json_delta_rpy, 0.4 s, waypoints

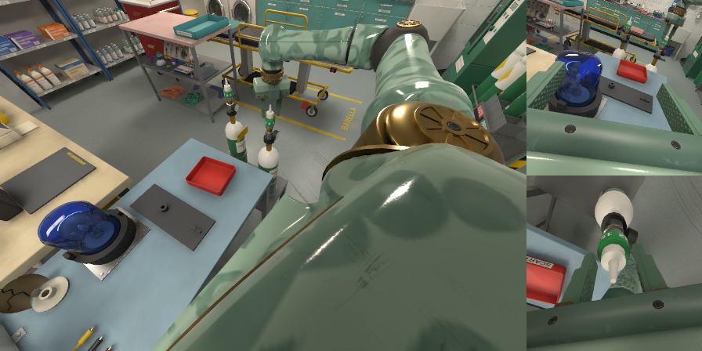R 418 -507 185, 0 0 -100, -63 -78 0, 44. L 426 266 238, 41 -91 -7, -91 -42 4, 110. Base. Camera 88 -56 577, 36 -45 -82, -78 -63 0

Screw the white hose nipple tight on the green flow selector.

{"right": {"position": {"x": 0.0, "y": 0.7, "z": -0.6}, "rotation": {"roll": 0.1, "pitch": 0.0, "yaw": 0.4}, "grip": 0.21}, "left": {"position": {"x": 0.1, "y": 0.1, "z": -0.1}}}
